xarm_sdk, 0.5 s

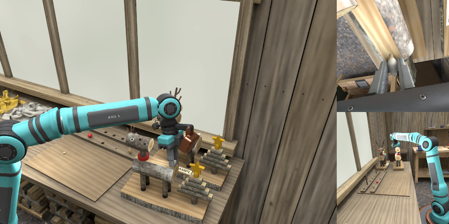R 556 -542 213, -15 -24 -96, 99 -1 -15, 18. Base. Camera -168 -979 930, 73 47 -50, 55 -84 1
arm.set_servo_cartesian([555.6, -542.0, 213.1, -171.0, 13.6, 91.4])
arm.set_gripper_position(142)
base.move(0.0, 0.0, 0.0)

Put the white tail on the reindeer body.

arm.set_servo_cartesian([555.7, -542.1, 212.5, -170.9, 13.5, 91.4])
arm.set_gripper_position(282)
base.move(0.0, 0.1, 0.0)
